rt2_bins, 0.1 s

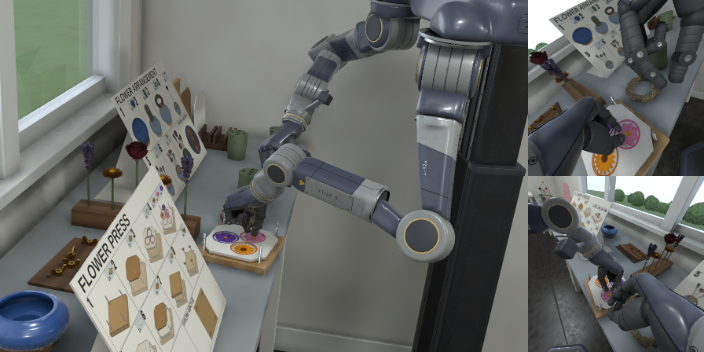R 323 -36 136, -18 43 -88, 92 39 0, 3, tips 15 38 124, 24 56 125, 6 55 125, -10 40 66, -22 39 60. L 396 37 50, -14 -15 -98, -74 67 0, 0, tips 16 -37 125, 16 -56 126, 6 -43 74, -10 -40 66, -22 -39 60. Base. Camera 534 1426 730, -10 -92 -37, -99 8 9

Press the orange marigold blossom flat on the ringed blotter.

0 128 128 128 128 128 128 249 128 128 128 128 128 128 128 128 128 128 128 128 128 128 128 131 135 128 127 129 125 255 127 127 128 128 128 128 128 128 128 128 128 128 128 128 128 128 128 128
